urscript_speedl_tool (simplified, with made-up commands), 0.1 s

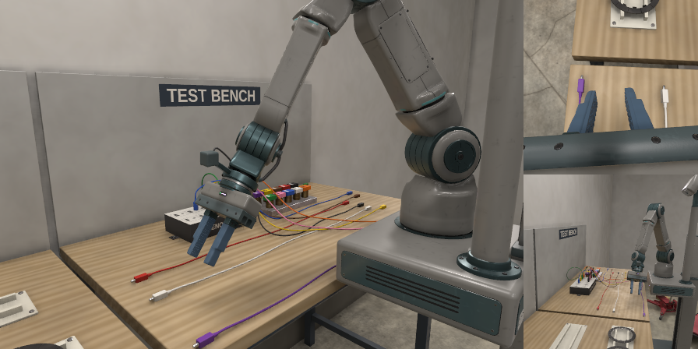R -105 255 576, -44 80 -40, -76 -9 64, 34. Base. Camera 377, 0 20 98, 100 1 0

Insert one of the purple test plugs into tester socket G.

speedl(in_tool([0.029, -0.161, 0.110, -0.02, 0.61, 0.25]), a=5)
rq_move(177)
set_base([0.000, 0.000, 0.00])
